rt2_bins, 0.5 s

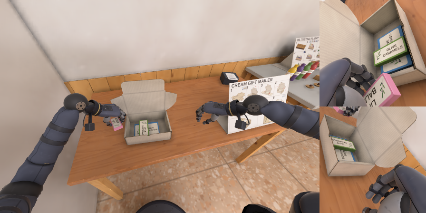R 460 -270 933, 14 15 -98, 65 73 20, 14, tips 15 32 125, 21 61 126, 4 61 126, -12 62 122, -27 63 109. L 534 164 901, 16 10 -98, -37 93 4, 40, tips 15 -19 124, 21 -74 125, 4 -73 126, -12 -70 122, -28 -70 109. Base. Head -8 44. Camera 132 -11 1379, 71 -10 -70, -14 -99 0

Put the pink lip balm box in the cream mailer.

0 128 128 128 128 128 128 219 128 128 128 128 128 128 128 128 128 128 128 128 128 128 128 124 41 126 126 114 68 190 128 127 128 128 128 128 128 128 128 128 128 128 128 128 128 128 128 128 128 128
